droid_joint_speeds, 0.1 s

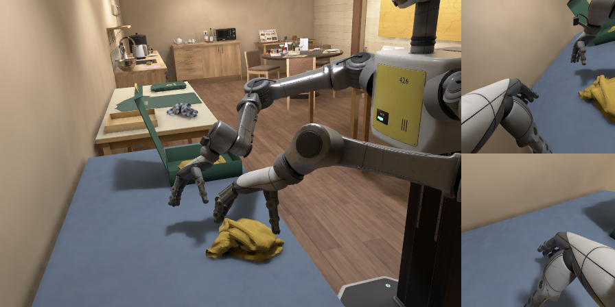R joints 69 43 -83 94 39 -57 137, 774 -77 118, 21 57 -79, 76 -60 -24, 104, tips 9 -10 133, 25 112 135, 6 113 135, -11 113 131. L joints 49 73 -49 118 60 -49 32, 669 273 232, 15 -8 -99, -85 49 -17, 104, tips 9 10 133, 25 -112 135, 6 -113 135, -11 -113 131. Torso joints 733. Base. Camera 833 927 649, -19 -91 -36, -97 22 -7

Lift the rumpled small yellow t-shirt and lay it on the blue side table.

[0.41, -0.61, -0.24, -0.36, 0.45, -0.72, -0.46, 0.00, 0.000, 0.000, 0.000, 0.000, 0.000, 0.000, 0.000, 0.000, 0.000, 0.000, 0.000, 0.000, 0.00, 0.00, 0.00, 0.00, 0.00, 0.00, 0.00, 0.00, 0.000, 0.000, 0.000, 0.000, 0.000, 0.000, 0.000, 0.000, 0.000, 0.000, 0.000, 0.000, 0.000, 0.000, 0.000, 0.00]
